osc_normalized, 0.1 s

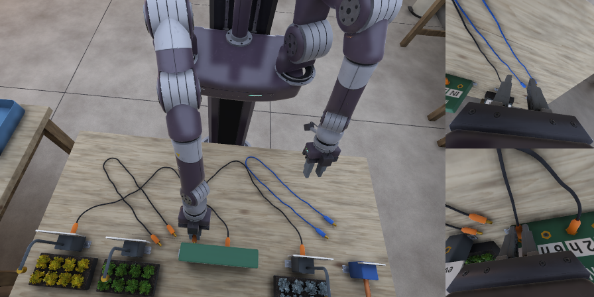R 554 -73 61, 39 0 -92, -1 100 0, 14. L 324 302 157, 33 6 -94, -20 98 -1, 34. Base. Camera 646 -4 891, -45 -1 -89, -10 99 4

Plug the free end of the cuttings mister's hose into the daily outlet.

[0.002, -0.003, 0.000, 0.000, 0.000, 0.000, 0.99, 0.000, 0.000, 0.000, 0.000, 0.000, 0.000, 0.28, 0.000, 0.000, 0.000]
